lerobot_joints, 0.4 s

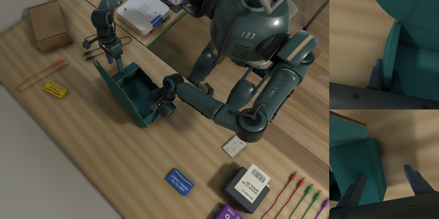R joints 96 68 -90 104 -79 77 -141, 473 -292 874, 18 28 -94, -3 -96 -29, 76. L joints 95 12 -103 98 -120 75 -90, 506 -26 802, 52 -3 -85, -6 -100 0, 9. Torso joints 249. Base. Camera 683 259 1725, -24 -28 -93, -73 69 -2
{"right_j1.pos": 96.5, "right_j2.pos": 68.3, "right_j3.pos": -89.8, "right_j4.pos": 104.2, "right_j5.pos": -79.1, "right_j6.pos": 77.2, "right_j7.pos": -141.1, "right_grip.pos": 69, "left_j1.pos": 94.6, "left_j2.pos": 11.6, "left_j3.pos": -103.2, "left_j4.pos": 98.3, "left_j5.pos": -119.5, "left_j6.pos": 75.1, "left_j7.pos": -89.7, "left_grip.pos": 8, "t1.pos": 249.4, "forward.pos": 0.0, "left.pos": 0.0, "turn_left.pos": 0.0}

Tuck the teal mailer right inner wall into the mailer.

{"right_j1.pos": 94.1, "right_j2.pos": 65.4, "right_j3.pos": -89.4, "right_j4.pos": 107.7, "right_j5.pos": -82.0, "right_j6.pos": 70.9, "right_j7.pos": -135.8, "right_grip.pos": 59, "left_j1.pos": 94.4, "left_j2.pos": 11.5, "left_j3.pos": -103.6, "left_j4.pos": 98.4, "left_j5.pos": -120.5, "left_j6.pos": 74.9, "left_j7.pos": -88.9, "left_grip.pos": 1, "t1.pos": 249.1, "forward.pos": 0.0, "left.pos": 0.0, "turn_left.pos": 0.0}
